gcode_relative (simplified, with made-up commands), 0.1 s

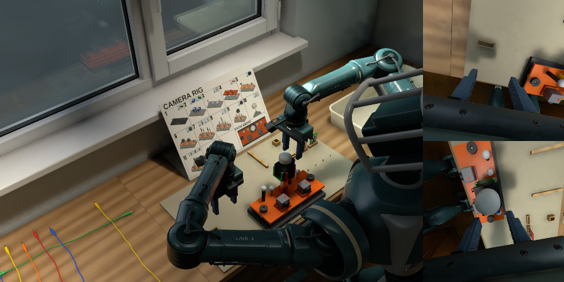R 398 -31 217, 0 -1 -100, 100 2 0, 46. L 401 242 160, 0 0 -100, 1 -100 0, 58. Base. Camera -318 773 1188, 62 -43 -65, -61 -79 -5

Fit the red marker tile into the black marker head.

T1 G91 G1 X9.3 Y-15.0 Z-5.6 A0.0 B-0.1 C5.6 S48.8
